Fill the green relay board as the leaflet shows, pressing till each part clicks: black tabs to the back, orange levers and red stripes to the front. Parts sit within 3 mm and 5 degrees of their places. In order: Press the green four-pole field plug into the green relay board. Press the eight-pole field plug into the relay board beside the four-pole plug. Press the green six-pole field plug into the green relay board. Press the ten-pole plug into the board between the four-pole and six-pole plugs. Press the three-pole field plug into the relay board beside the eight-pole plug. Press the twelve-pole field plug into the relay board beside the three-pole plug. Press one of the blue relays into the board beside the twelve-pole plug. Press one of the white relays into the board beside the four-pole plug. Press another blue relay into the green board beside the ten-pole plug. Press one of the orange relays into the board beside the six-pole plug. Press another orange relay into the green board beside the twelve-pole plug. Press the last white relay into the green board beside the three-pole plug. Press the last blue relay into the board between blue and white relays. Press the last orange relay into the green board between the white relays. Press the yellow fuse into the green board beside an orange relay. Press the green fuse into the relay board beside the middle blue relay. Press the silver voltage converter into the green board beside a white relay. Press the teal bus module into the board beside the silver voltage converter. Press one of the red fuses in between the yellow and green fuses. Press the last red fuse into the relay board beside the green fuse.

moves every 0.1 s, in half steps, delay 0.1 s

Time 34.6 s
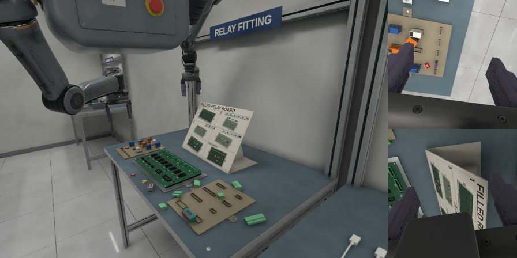C516 R496536557500600500581500558094e528414512 L405557500500600500419500442094e395518415

hold
L499492502502500499500
L496480507504500501500
L495464516509500501500
L492448523511500501460
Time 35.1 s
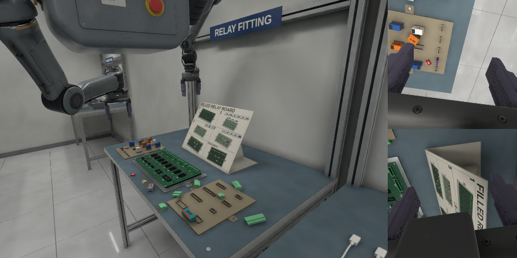C516 R496536557500600500581500558094e528414512 L404554501500600503419501442094e394518415

L492448523511500501460
L495460516509498501460
L496478507504498501466
L499492502502500499500
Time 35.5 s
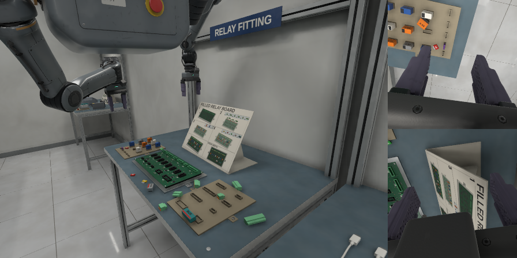C516 R495536557500600500581500558094e528414512 L403544505499599510419505442054e392516418

hold
hold
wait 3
L498502501501502502500
L495506504503506503500
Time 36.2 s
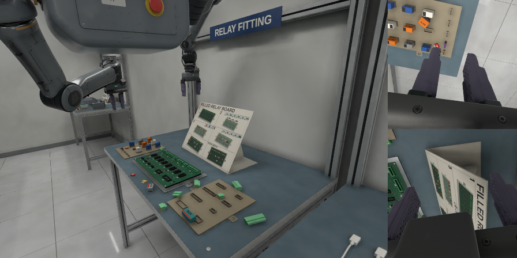C516 R496536557500600500581500558094e528414512 L403544506499599510419505442032e392516418

L494508506506512506500
L494510508508520512500
L495512510510530518500e486502494
L497514509509540522500e483504493
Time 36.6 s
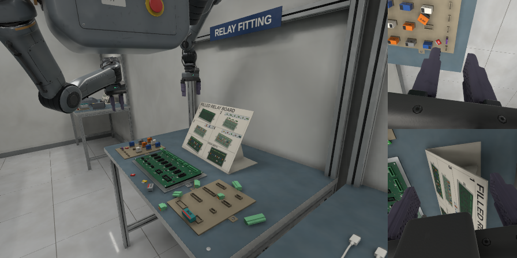C516 R496536557500600500581500558094e528414512 L402545507495599515414503450032e391517416

L497516511511546528500e483506486
L502520512512554532500e482508482
L508522512510562534500e482510482
L514524510508568539500e479510479
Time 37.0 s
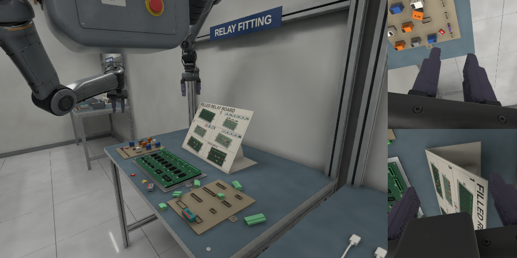C516 R495536557500600500581500558094e528414512 L401549510482595527402486483032e387518414

L519526507507574544500e476510476
L526530503506578546500e475510474
L537534497507582550500e474510470
L545536490506586553500e474510468
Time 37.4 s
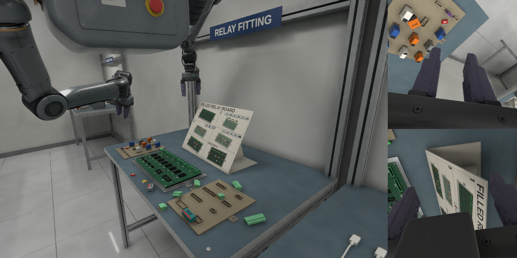C516 R495536557500600500581500558094e528414512 L406555511472585545418455534032e382520409

L554542479502590556500e471510467
L563548466503592558500e470508463
L570552454503592560500e469506461
L576556439505594559500e469506461
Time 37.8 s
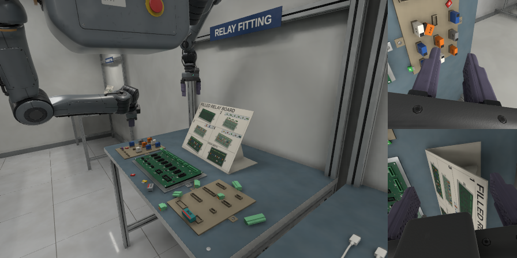C516 R496536557500600500581500558094e528414512 L418564507477571566482430569032e376522402

L580558426507592556500e468506457
L579560409506590555500e468504457
L581560394509590551500e466502458
L577558381513588548500e466498458
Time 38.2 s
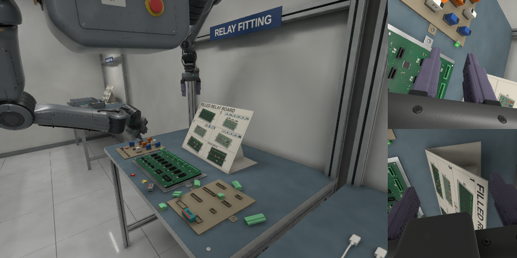C516 R496536557500600500581500558094e528414512 L435577490500562578559437551032e369523393

L572554367513584544500e469496459
L566548361516580539500e471496461
L559540357518576532500e472494463
L552532355518570526500e472492464
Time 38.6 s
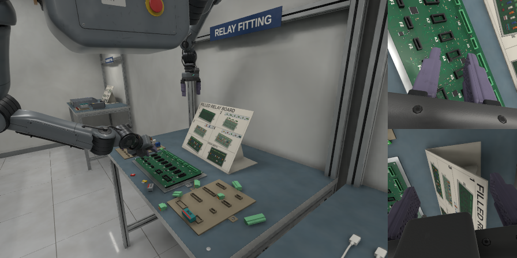C516 R496536557500600500581500558094e528414512 L451589461530559575592462493032e363522384

L544524357519564521500e476492468
L537516361520558517500e476492470
L529510370519552513500e479492473
L523504382517544509500e482492476
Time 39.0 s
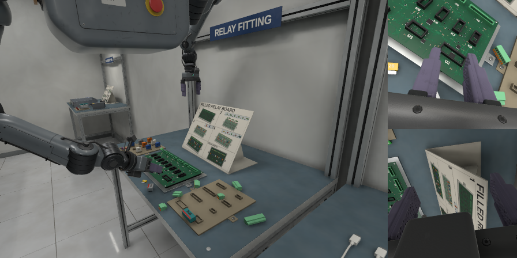C516 R496536557500600500581500558094e528414512 L462595429554556563581483444032e357521377

L518498394514538506500e483492480
L514494410513532502500e486492481
L511494426511526501500
L507496441509520501500
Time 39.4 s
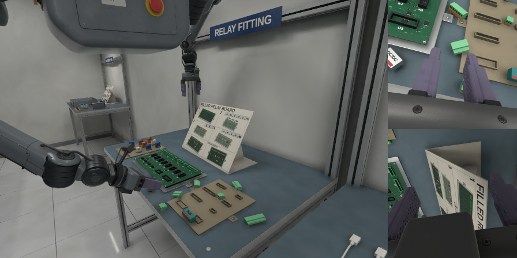C516 R496536557500600500581500558094e528414512 L466594405569552551561496421032e354519371

L504496459506514500500
L503496476504508499500
hold
hold
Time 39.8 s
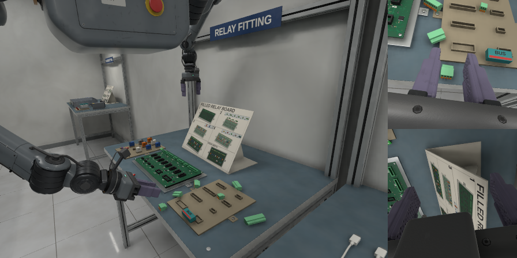C516 R495536557500600500581500558094e528414512 L467593395574550545552500415032e352518370

hold
hold
L500510500e503502491
L500520500e507506481
L500532500e513510479
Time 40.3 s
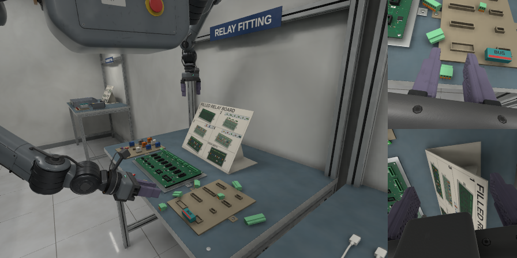C516 R495536557500600500581500558094e528414512 L467594395574550545552500415032e353519369

L500540500
L500536500
L500524500
L500512500
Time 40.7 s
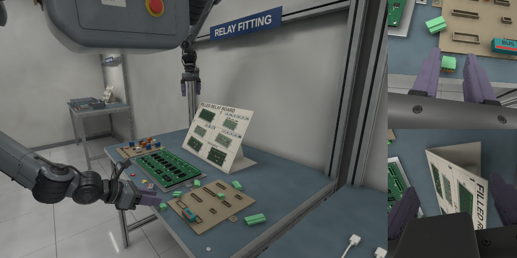C516 R496536557500600500581500558094e528414512 L467602395574550545552500415032e356521367

hold
hold
R496488487 L501502502
R489474472 L503506503
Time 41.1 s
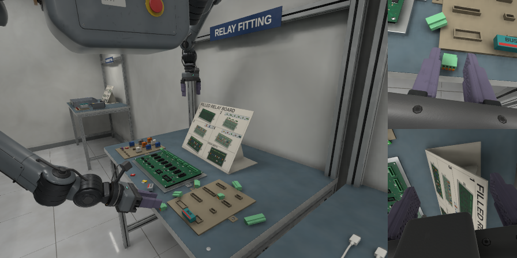C516 R495536557500600500581500558094e528414512 L467603395574550545552500415032e357521367

R483456451 L508514506
R477440432 L511520509
R472432421 L513520509
R471428417e522452456 L510518505
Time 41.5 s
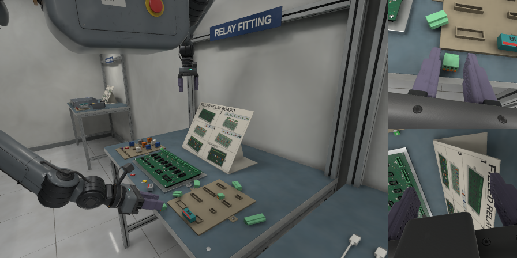C516 R492527547500600500581500558094e533407506 L469606397574550545552500415032e360523367

R470426415e517450453 L505514503
R470426415 L503510503501500502469
R471430419
R473434425
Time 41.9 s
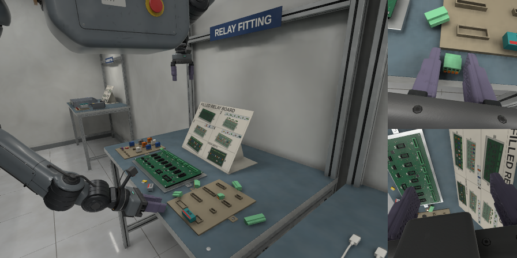C516 R485511528500600501581500558094e538397496 L470610398574550545552500415032e363524368

R478452442 L500492500
R487470464e510494484 L500482500
R493484483e510504497 L500468500
L500458500
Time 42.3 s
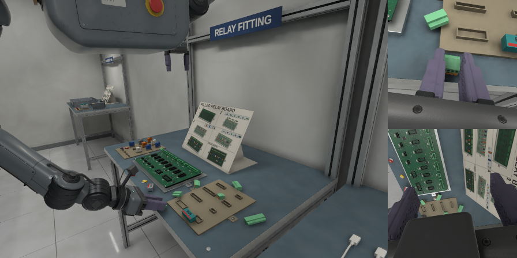C516 R481500515500600501581500558094e541392489 L470608398574550545552501415022e362524368

R499500498 L500462500
L500472500
L500484500
hold
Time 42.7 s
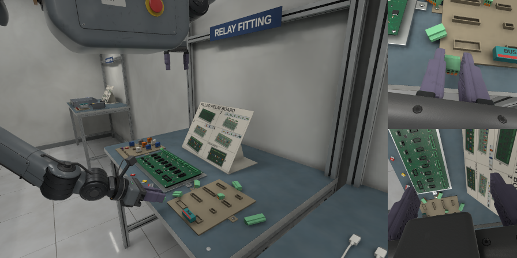C516 R480499514500600500581500558094e541393489 L470600398574550545552501415021e357522368

hold
hold
B500500497
B500500492
B501500487
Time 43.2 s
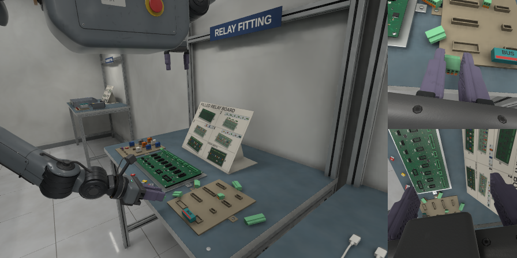C516 R481499514500600500582500558094e542393489 L470599398574550545552501414021e357521368

B502501482
B502501477
B502500471
B502500466
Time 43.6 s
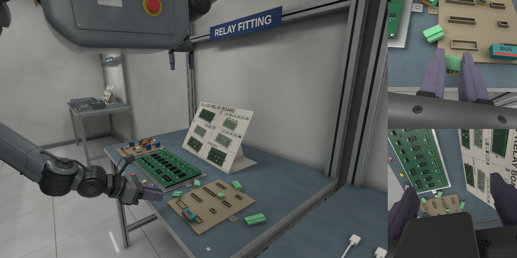C516 R488499513500600500585500552094e546393484 L469599397577550540546501411021e355521374

B502501462
B503501457
B503501452
B503501448
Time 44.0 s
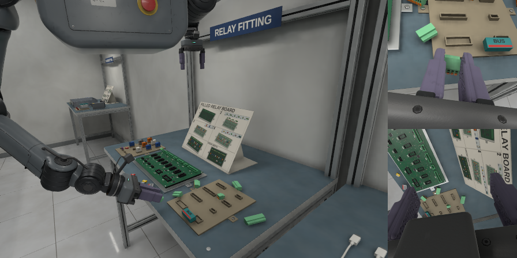C516 R501499509500600500591500541094e555393474 L469599396581550530535501406021e352521386

B504501444
B504501440
B504501437
B504502434
